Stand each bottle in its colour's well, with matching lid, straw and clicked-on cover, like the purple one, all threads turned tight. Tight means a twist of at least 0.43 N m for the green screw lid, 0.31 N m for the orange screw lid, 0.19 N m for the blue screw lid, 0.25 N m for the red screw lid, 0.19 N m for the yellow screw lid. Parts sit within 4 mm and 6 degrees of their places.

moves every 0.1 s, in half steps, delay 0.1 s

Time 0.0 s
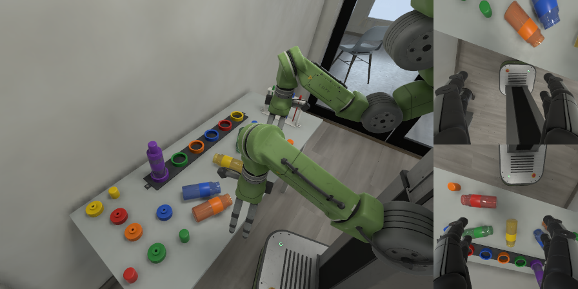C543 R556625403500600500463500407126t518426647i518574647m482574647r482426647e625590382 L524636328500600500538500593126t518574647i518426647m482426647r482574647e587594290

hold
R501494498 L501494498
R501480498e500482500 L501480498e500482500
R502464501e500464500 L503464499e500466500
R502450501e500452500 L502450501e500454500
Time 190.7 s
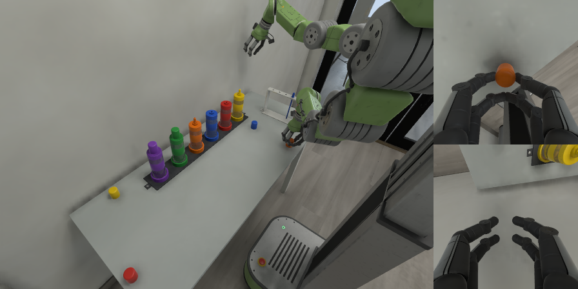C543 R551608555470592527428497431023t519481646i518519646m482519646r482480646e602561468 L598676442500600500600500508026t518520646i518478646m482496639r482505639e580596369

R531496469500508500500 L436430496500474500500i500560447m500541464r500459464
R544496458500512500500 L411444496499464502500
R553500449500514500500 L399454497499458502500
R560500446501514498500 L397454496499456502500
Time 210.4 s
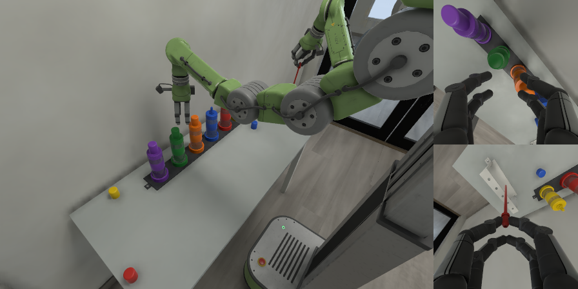C543 R597598500488592539404500471006t519489645i518511645m482506644r482495643e626589419 L469628425497600498491502600048t518532646i518468647m482469646r482531647e524576372

R394494489501472503500
R394492489500472500500
R392492488500472500500
R392492488501472503500
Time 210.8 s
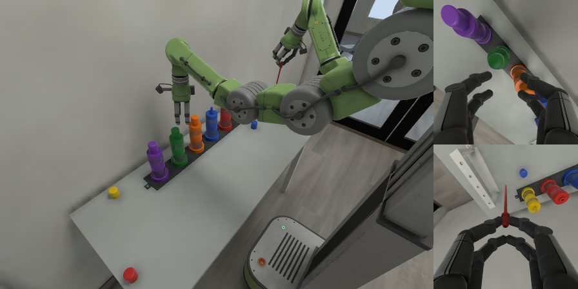C543 R574597498481592535412501452006t519489645i518511645m482506644r482495643e619587424 L469628425497600498491502600048t518532646i518468647m482469647r482531647e524577371

R392492488501472503500
R394494489501472503500
R393494491501472503500
R393492491501472503500
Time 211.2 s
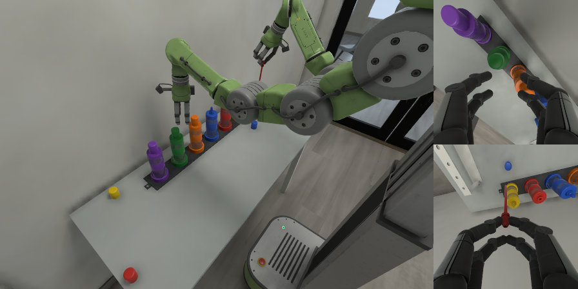C543 R551596496474592531424500435006t519489645i518511645m482506644r482495643e608584429 L469628425497600498491502600048t518532646i518468647m482469646r482531647e524577371

R396492490502472501500e443472524
R403492490502474501500e447470521
R425494491501480503500e458478518
R453496494501488503500e471488511
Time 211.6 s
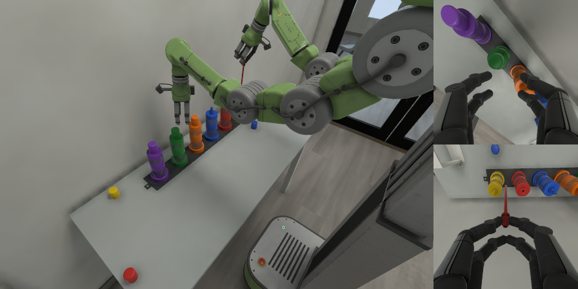C543 R529595494469592526438501422005t519489645i518511645m482506644r482495643e597578434 L469628425497600498491502600048t518532646i518468647m482469647r482531647e524576371

R479498497e486494508
Re494498503
hold
hold
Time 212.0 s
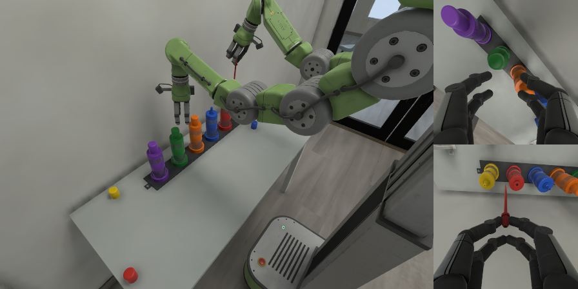C543 R522594493467591524442501419005t519489645i518511645m482506644r482495643e593577435 L469628425497600498491502600048t518532646i518468647m482469647r482531647e524577371

hold
hold
R491502491
R480506482
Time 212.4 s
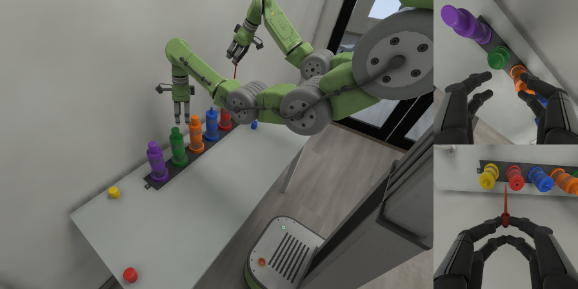C543 R522595493467591524442500419005t519489645i518511645m482506644r482495643e593577435 L469628425497600498491502600048t518532646i518468647m482469646r482531647e524577371

R466514470501500498500
R459520463
R467526468
R484524484500500500500
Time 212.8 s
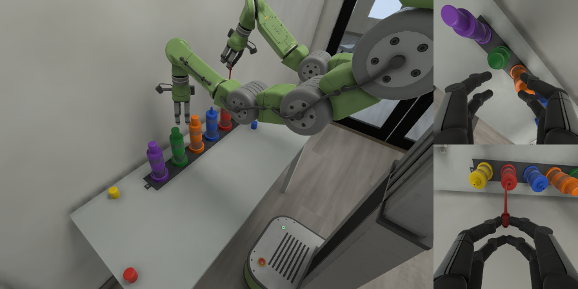C543 R515598488468592524442501419005t519489645i518511645m482506644r482495643e590578432 L469628425497600498491502600048t518532646i518468647m482469647r482531647e524577371

R497516494
hold
hold
hold
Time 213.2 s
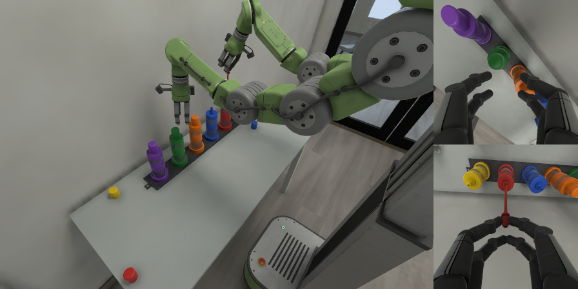C543 R513601486468592524442501419005t519489645i518511645m482506644r482495643e590579431 L469628425497600498491502600048t518532646i518468647m482469647r482531647e524577371

hold
hold
R501504498
R502508497
R502514497501502498500
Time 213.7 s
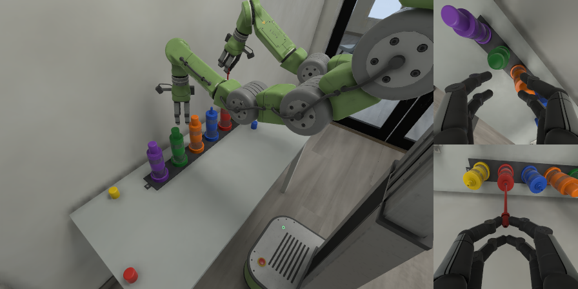C543 R513602486468592524442501419005t519489645i518511645m482506644r482495643e590579431 L469628425497600498491502600048t518532646i518468647m482469647r482531647e524577371

R501522498
R501546498
R504574497
R504594497
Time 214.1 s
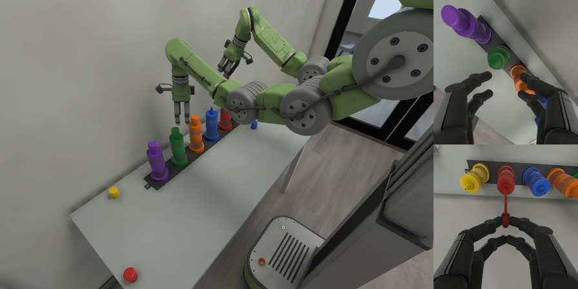C543 R513610486469592525441502419005t519489645i518511645m482506644r482495643e590582430 L469628425497600498491502600048t518532646i518468647m482469646r482531647e524577371

R503602499
R503604499
R504600497
R502572497
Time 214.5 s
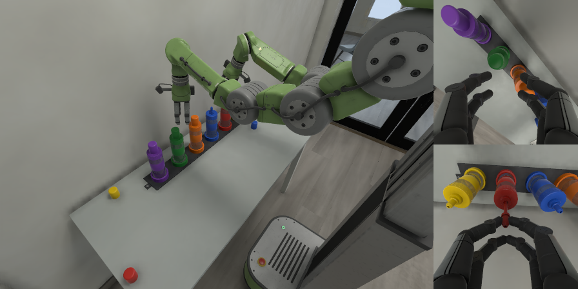C543 R513629486469592525441502419005t519489645i518511645m482506644r482495643e594589428 L469628425497600498491502600048t518532646i518468647m482469646r482531647e524577371

R502542497
R501516498
hold
hold
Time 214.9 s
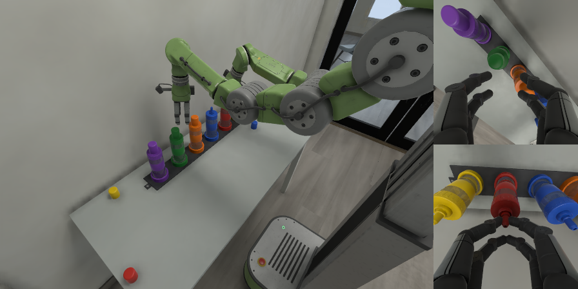C543 R513640486469592525441502419005t519489645i518511645m482506644r482495643e596592427 L469628425497600498491502600048t518532646i518468647m482469646r482531647e524577371

R503498499
hold
Ri500479490
hold
R503498499
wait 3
Rt500508497i500489496m500491496r500509496 L509498491
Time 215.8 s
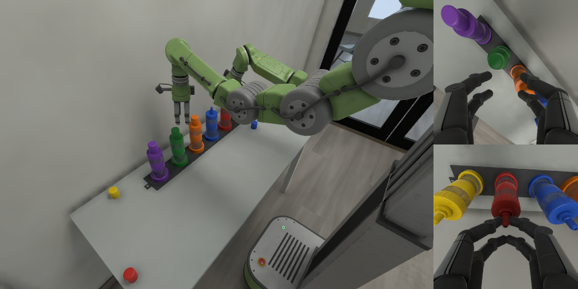C543 R513640486469592525441502419006t519489645i518511645m482506644r482495643e596592427 L469628425497600498491502600048t518532646i518468647m482469647r482531647e524577371

R501496498t500499500i500499500m500499500r500501500 L518498485
Ri500501500m500501500r500499500 L533498473
R504496497t500499500i500501500m500501500r500499500 L547498460
R504496497t500499499i500502499m500502499r500498499 L559498451
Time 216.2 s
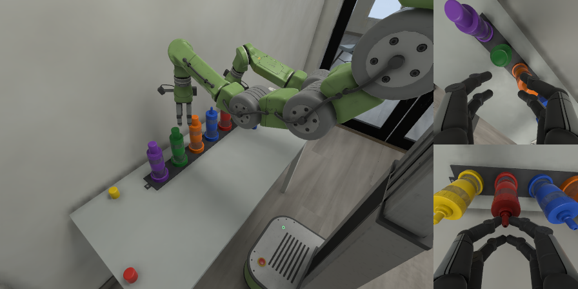C543 R513640486469592525441502419009t519487646i518512646m482507644r482494644e596592427 L472628422497600498491502600048t518532646i518468647m482469647r482531647e527580369

R503494499t500498500i500502500m500502500r500498500 L563498448
R501484498t500494500i500506500m500507501r500492501 L560498449
R502470497t500495501i500505501m500508502r500490502 L552500456
R510448490m500508502r500491502 L539500467
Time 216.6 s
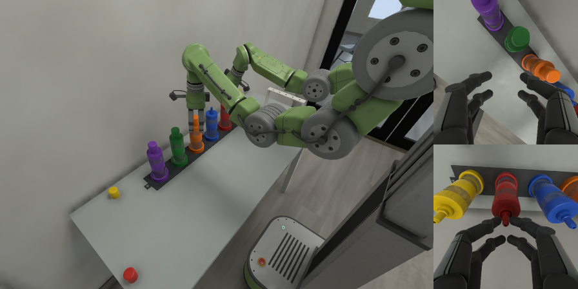C543 R513638486469592525441502419015t519484646i518515646m482511644r482491644e596592427 L484627412496600498491501600048t518532646i518468647m482469647r482531647e537587359

R524436481 L525500480
R546452462m500503501r500497501 L513498489
R568482444
R577498435
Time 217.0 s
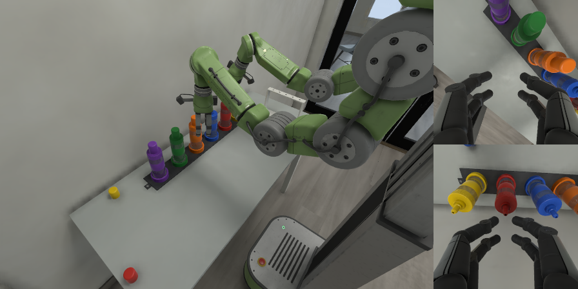C543 R518628482469592525441502419021t519481646i518519647m482518646r482482646e599592424 L490628407497600498491502600048t518532646i518468647m482469647r482531647e542589355

R573500438m500501500r500499500 L503498499
R556500453i500501500
R535500469
R517502486 L500500500
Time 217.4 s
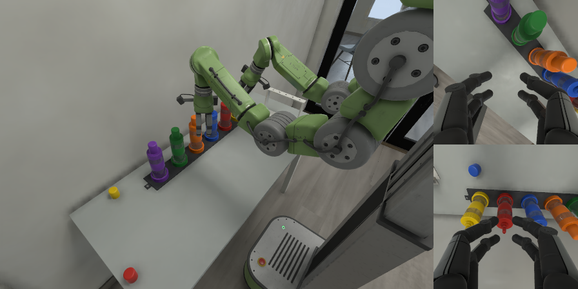C543 R532627470468591525441502419022t519481647i518519647m482519646r482481646e612598415 L490627407497600498491502600048t518532646i518468647m482469647r482531647e542589355

hold
hold
hold
R504496497
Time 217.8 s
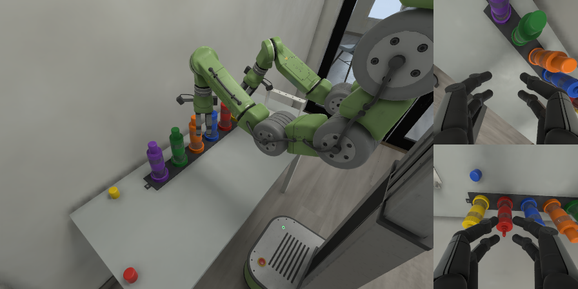C543 R534628469469592525441502419022t519481647i518520647m482519646r482481646e614598413 L490628407497600498491502600048t518532646i518468647m482469647r482531647e542589355

hold
L504498497
R501500498
hold
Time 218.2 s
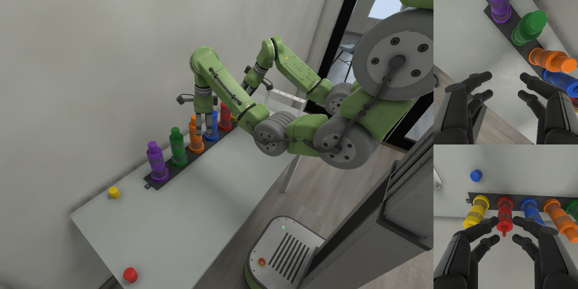C543 R534627468469592525441502419022t519481647i518520647m482519646r482481646e614598413 L490628407497600498491502600048t518532646i518468647m482469647r482531647e542589355

hold
hold
B501501500
B506505500
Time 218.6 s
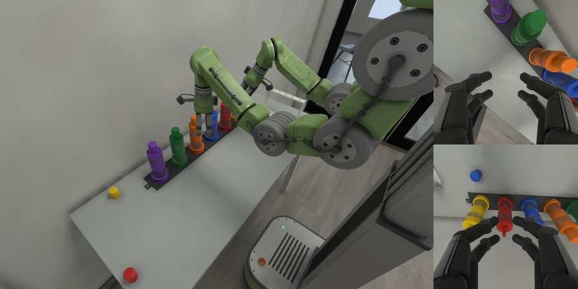C543 R534628468469592525441502419022t519481647i518520647m482519646r482481646e614598413 L490628407497600498491502600048t518532646i518468647m482469647r482531647e542589355

B516512500
B527520500
B538527500
B545533500
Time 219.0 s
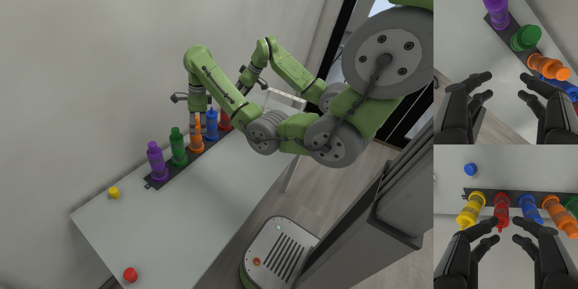C543 R526627469468592525441502419022t519481647i518520647m482519646r482481646e606598414 L482627408496600498491502600048t518532646i518468647m482469647r482531647e534589355

B549536499
B549537499
B546534499
B540529500
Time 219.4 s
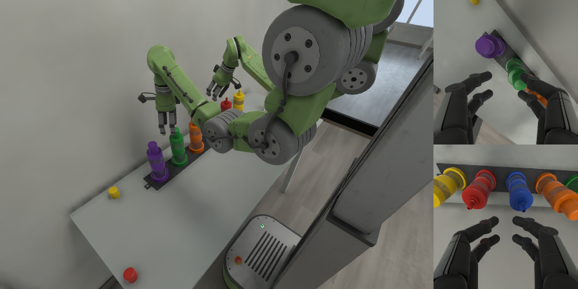C543 R498628471470592525441502419022t519481647i518520647m482519646r482481646e582598416 L454628410497600498492502600048t518532646i518468647m482469647r482531647e510589357

B531523500
B520515500
B509507500
hold
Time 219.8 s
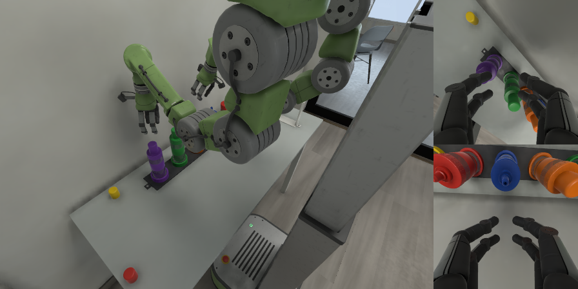C543 R484628472470592525441502419022t519481647i518520647m482519646r482481646e565598416 L440628411497600498492502600048t518532646i518468647m482469647r482531647e493589358

hold
hold
hold
hold
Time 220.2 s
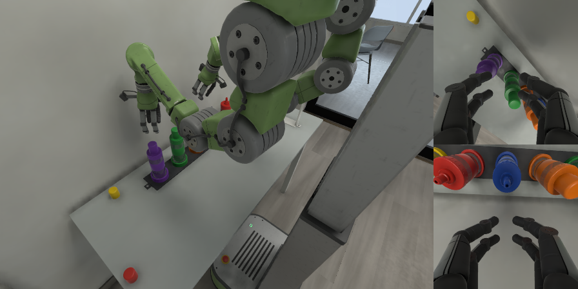C543 R486627472469592525441502419022t519481647i518520647m482519646r482481646e565598416 L442627410497600498492502600048t518532646i518468647m482469647r482531647e493589358

hold
hold
hold
hold
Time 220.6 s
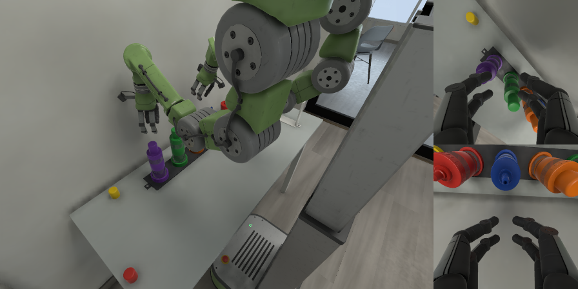C543 R484628472469592525441502419022t519481647i518520647m482519646r482481646e564598417 L440628411497600498492502600048t518532646i518468647m482469647r482531647e492589358

hold
R517498498498500499500t500495500i500505500m500505500r500495500 L503498486
R535500499497500496500t500489500i500510500m500511500r500489500e505502498 L504500468e512496479
R565500497495502493500t500489500i500511500m500511500r500489500e508506498 L504500438e521492459
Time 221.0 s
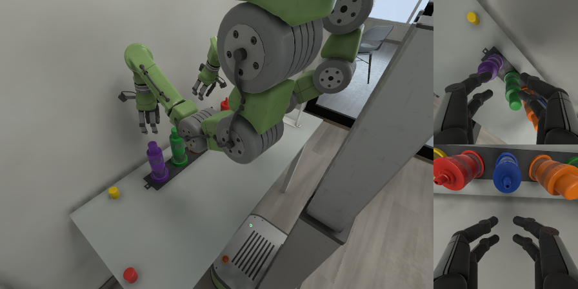C543 R487628472470592524441502419028t519478647i518522647m482522647r482478646e565598416 L441627409497600498492502600048t518532646i518468647m482469647r482531647e493589357

R591498496493502492500e514510496 L501498416501500498500e527490447
R609502497491502491500e519514495 L493498402e524492445
R612508500490502490500e519516495 L479498402e516494454
R611518506490504490500 L461502410500500500500
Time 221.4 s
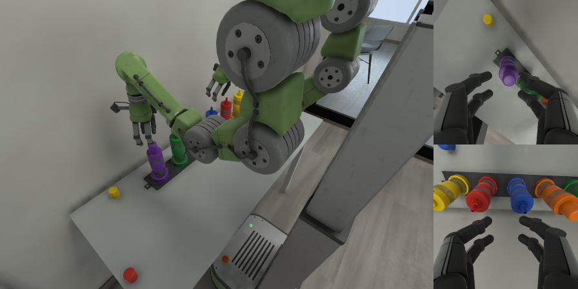C543 R506628471476595519440501420046t519469647i518531647m482531647r482469646e572602414 L440627391498600499492501600048t518532646i518468647m482469647r482531647e498588347

R605528513491504488500 L442510422
R601540520491502488500 L434532438
R597550524491502488500 L432554453499500497500
R590558527490504485500 L437570470
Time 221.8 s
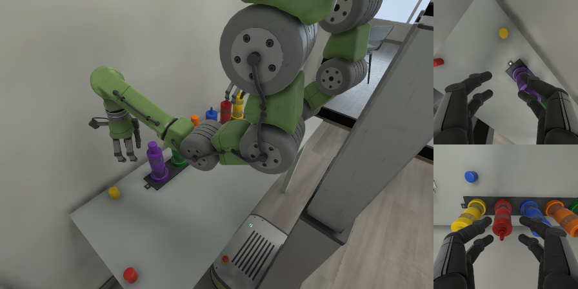C543 R525633474482597513439500421046t519469647i518531647m482531647r482469646e579604409 L429630378498600499492501600048t518532646i518468647m482469647r482531647e495588342

R584566530490504485500 L442576481
R574574536492502486500 L447582489501500503500
R566578539492502489500 L449584492
R557580541492502489500 L453584499502500501500
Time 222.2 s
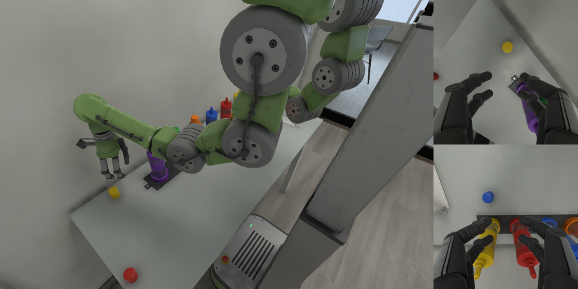C543 R543647480491599506437499422046t519469647i518532647m482531647r482469646e581605409 L416646373500600499492501600048t518532646i518468647m482469647r482531647e487592343

R551576540492504489500 L458578502
R538558530494504490500 L470560501
R526538519 L481538501
R514518508500500496500 L491516500
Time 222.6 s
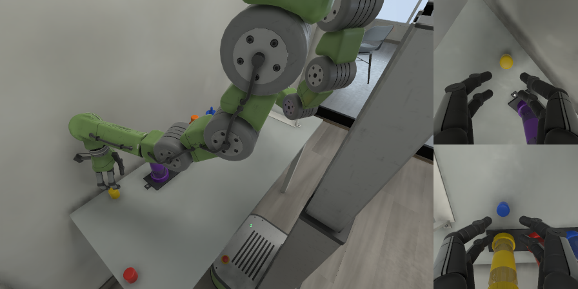C543 R554663488499600500435499424046t519469647i518532647m482531647r482469646e579606415 L407663373501600500492501600048t518532646i518468647m482469647r482531647e479592345

R506504501501500498500
R501498498
hold
hold
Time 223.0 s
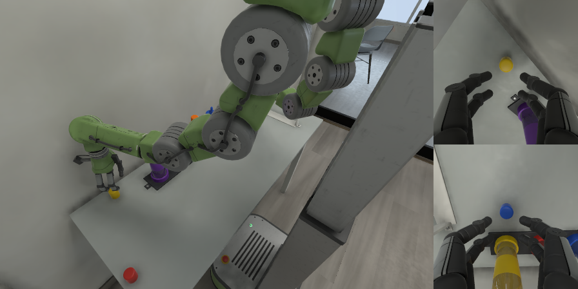C543 R555665489500600500435500424046t519469647i518532647m482531647r482469646e579606416 L406665372500600500492500600048t518532646i518468647m482469647r482531647e478592345

hold
Re500470504 L499500502
R499500502 L499500502
hold
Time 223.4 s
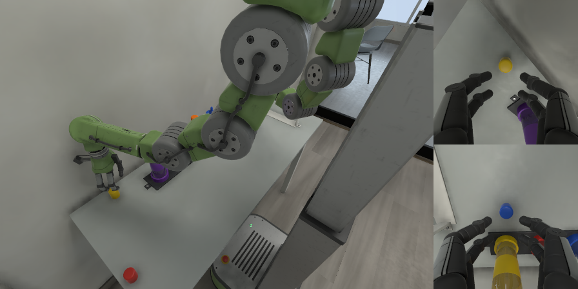C543 R555665489500600500435500424046t519469647i518532647m482531647r482469646e579606416 L406665373500600500492500600048t518532646i518468647m482469647r482531647e478592345

hold
hold
R502512497 L501514498
R500530496 L501532498
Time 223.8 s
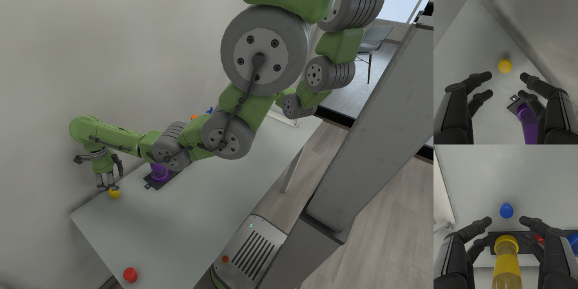C543 R554665489500600500435500424046t519469647i518532647m482531647r482469646e579606416 L406665373500600500492500600048t518532646i518468647m482469647r482531647e477592345

R499552497 L501552498
R499562497 L500560500
R501552498 L503552499
R501534498 L503532499502498501500
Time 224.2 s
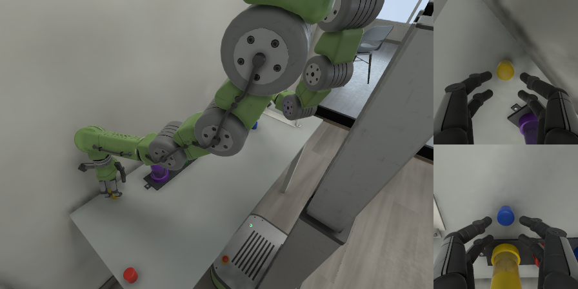C543 R554675489500600500435500424046t519469647i518532647m482531647r482469646e579607416 L406675373500600500492500600048t518532646i518468647m482469647r482531647e475593346

R503516499 L504514497
L501502498502500501500
hold
hold
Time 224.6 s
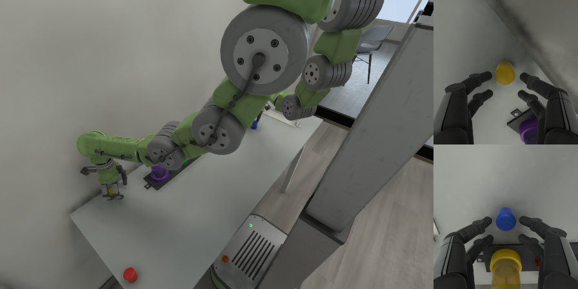C543 R554680489500600500435500424046t519469647i518532647m482531647r482469646e579608416 L406679373500600500491500600048t518532646i518468647m482469647r482531647e474593346

R501498498
hold
R501500498t500506500i500494500m500495500r500505500 L503500499t500495500i500506500m500505500r500494500
Rt500511500i500489500m500489500r500511500 L501502498t500489500i500512500m500511500r500488500
R503502499t500512500i500488500m500488500r500512500 Lt500489500i500513500m500512500r500487500
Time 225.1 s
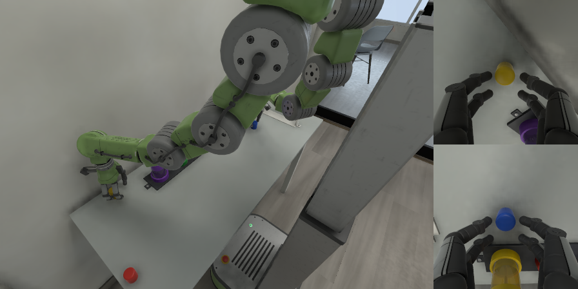C543 R554679489500600500435500424044t519470647i518530647m482530647r482470646e579608416 L406679373500600501491499600045t518530646i518469647m482470647r482530647e474593346

Ri500489500m500489500r500511500 Lt500489500i500511500m500511500r500493500
Rt500517493i500474489m500476490r500523490 Lt500488495i500520492m500518493r500481492
Rt499534480i500452468m500457471r500542471 L503500499t500470484i500544473m500539476r500460475
R500496500t499544469i500443451m500454458r500546458 L503494499t500457470i500558449m500548456r500450455
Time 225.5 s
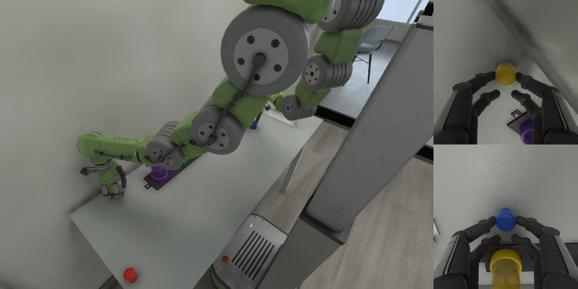C543 R554680489500600500435500424029t519478647i518524648m482517646r482483646e579608416 L405680373500600501491499600029t518522647i518477648m482482646r482518647e474593346

R500482500t500542471i500445455m500464469r500536470 L503480499t500456469m500539465r500461464
R498464495t501546467i500441449m500460465r500540466 L504460493t501454468i500559448m500541464r500459464
R494444490t498532480i500451463m500466474r500534475 L505440482i500560447r500459464
R481444473t497523487i500456470m500471480r500529481 L509442459
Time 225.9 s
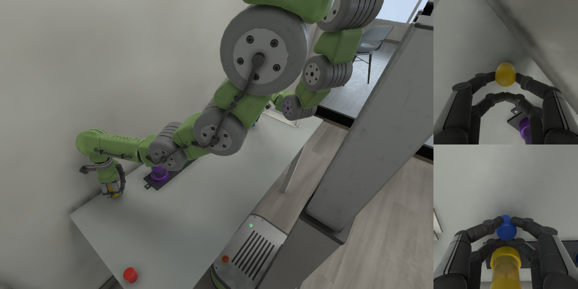C543 R554676489500600500435500424009t521491641i518516644m482503639r482496638e579607415 L406676373500600501491499600026t518520645i518478646m482495639r482504639e476593345

R461462451t496518491i500456472m500473481r500529482 L514466430
R451484436i500456470r500529480 L518488409
R449494435t496518490i501457471m500475482r500529481 L519498403
R457500446t497515492i501462476m500479486r500524485 L517500407t499456470i500560446m500542462r500459462
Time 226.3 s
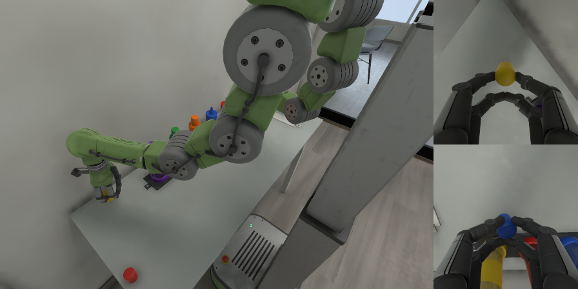C543 R547668480500600501435500424008t521492642i518517646m482503640r482494641e580607410 L408668360500600501491499600026t519520645i518478646m482495640r482503640e482596339

R470502463t497512494i501467481m500484490r500520489 L517500411
R486500481t497508497i501472486m500489494r500515493 L516498426
R497500494t497502500i502481492m501497499r500507498 L512498449
Rt497501500i502483493m501499500r500505499 L508500473
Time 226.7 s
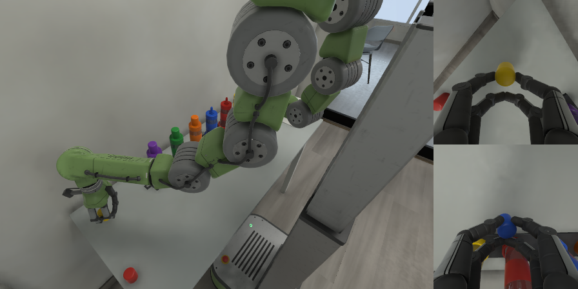C543 R540668472500600501435501424010t521491643i518517646m482503640r482493641e582607406 L411668343500600501491499600026t519520645i518478646m482495640r482503640e488598332

Rt497501500i502485494m501500500r500504499 L503498490
Rt497503498i502489495m501502500r500502499
Rt498502499i502491496m501504501r500501500
Ri502492496m501504502r500499500
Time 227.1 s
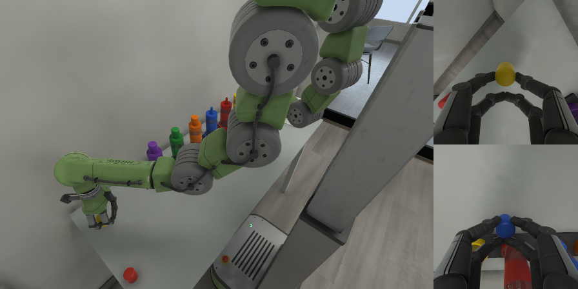C543 R540668472500600500435500424014t520486646i518515646m482504640r482492643e582607407 L412668338500600501491499600026t519520645i518478646m482495640r482503640e489598331

Rt498505498i502488495m501501501r500503499
Rt499507498i502485494m501499500r500506498 L503498499
Rt499508497i502484493m501497499r500508497 L504498497
Ri502484493m501497499
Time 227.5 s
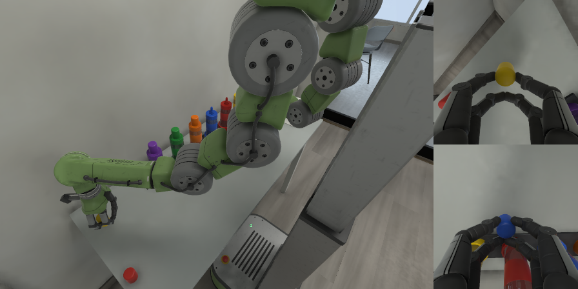C543 R540668472500600500435500424014t519485645i518516645m482504640r482491643e582607407 L412668338500600501491499600026t519520645i518478646m482495640r482503640e489598331

R503500499t498506497i502485494m501498499r500506497
Rt498505498i502487495m501499500r500504498
Ri502487495m501500500
Rt499506498i502486494m501499499r500505498
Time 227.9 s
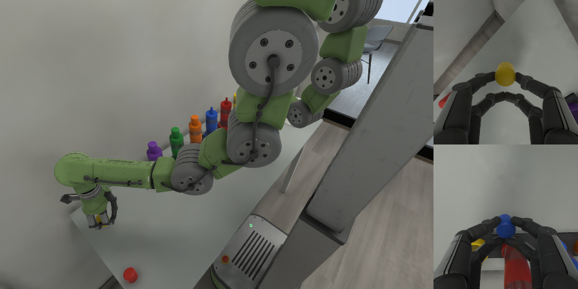C543 R540668472500600500435500424014t519485645i518516645m482504640r482491643e582607406 L412668338500600501491499600026t519520645i518478646m482495640r482503640e489598331

Ri502486494m501498499 B499493500
Ri502486495m501498499 B498480500
Ri503486494m501498499 L505496503 B496465500
Ri503486495m501498499 B495454500
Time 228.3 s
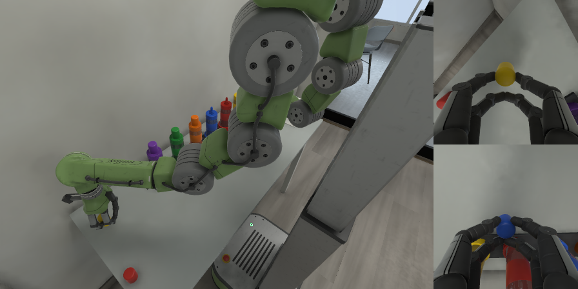C543 R541668473500600501435501424014t519485646i518516645m482504640r482491643e584607409 L414669339501600501491499600026t519520645i518478646m482495640r482503640e491598333

Ri503487495m501498499 B494446500
R507500504i503487495m501498499 B494442501
Ri503487495m502498499 B494442501
Rt498505498i503487495m502498499r500504498 B494447500
